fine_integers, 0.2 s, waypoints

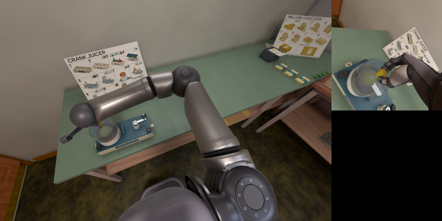R 456 149 180, 0 0 -100, 96 26 0, 17, tips 13 23 104, 20 52 105, 5 53 105, -8 36 47. Base. Head -22 55. Camera 118 -28 631, 53 -21 -82, -37 -93 0
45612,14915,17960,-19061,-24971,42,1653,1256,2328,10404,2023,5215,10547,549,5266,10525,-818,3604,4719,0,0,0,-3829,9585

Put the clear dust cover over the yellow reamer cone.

45598,14901,17002,-19145,-24895,-40,190,1341,3584,10054,1915,4593,10316,522,4660,10296,-815,3467,4783,-37,14,-6,-3812,9570
